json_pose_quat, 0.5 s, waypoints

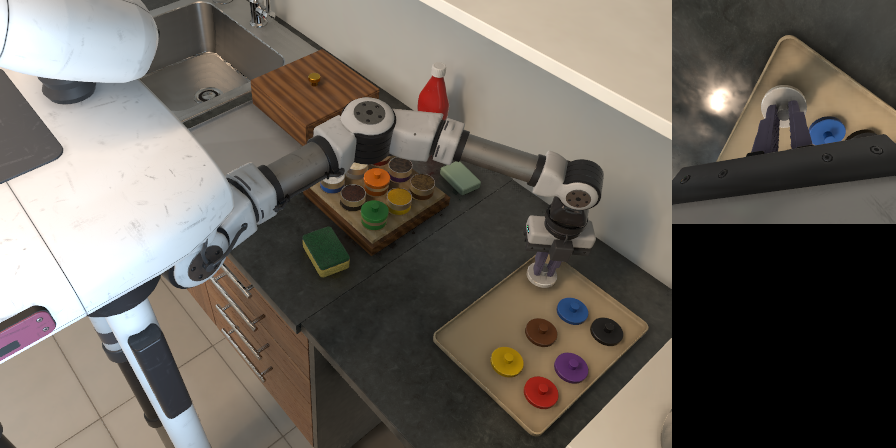R 809 -291 43, 0 0 -100, 70 -72 0, 13. Base. Camera 52 -574 951, 43 51 -75, 77 -63 1
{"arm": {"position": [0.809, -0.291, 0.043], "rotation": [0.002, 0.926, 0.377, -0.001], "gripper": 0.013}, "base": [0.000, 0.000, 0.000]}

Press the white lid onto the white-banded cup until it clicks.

{"arm": {"position": [0.769, -0.116, 0.099], "rotation": [0.001, 0.926, 0.377, -0.002], "gripper": 0.000}}
